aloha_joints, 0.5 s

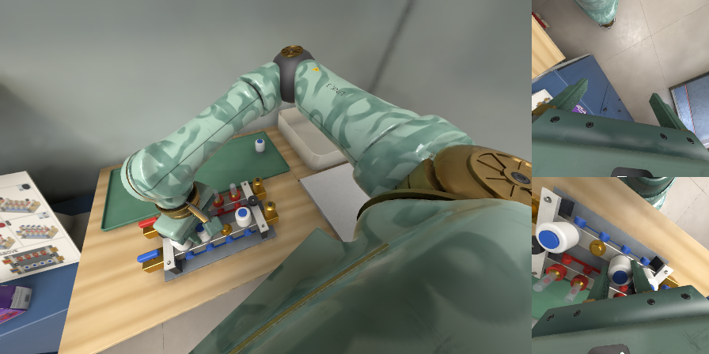R joints 99 23 -102 121 117 -96 102, 340 -58 1004, 0 -2 -100, -43 90 -2, 36. L joints 88 120 -68 137 -118 121 -173, 203 463 1123, 1 1 -100, -50 87 0, 110. Torso joints 376. Base. Head -42 50. Camera 109 -52 1408, 48 -43 -77, -67 -74 0
[1.536, 2.087, -1.182, 2.386, -2.060, 2.118, -3.016, 1.00, 1.724, 0.401, -1.782, 2.112, 2.037, -1.682, 1.777, 0.33, 0.376, 0.000, 0.000, 0.000, -0.732, 0.872]

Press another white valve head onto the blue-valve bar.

[1.534, 2.081, -1.179, 2.382, -2.061, 2.121, -3.016, 1.00, 1.689, 0.402, -1.797, 2.105, 1.991, -1.668, 1.771, 0.28, 0.375, 0.000, 0.000, 0.000, -0.731, 0.871]
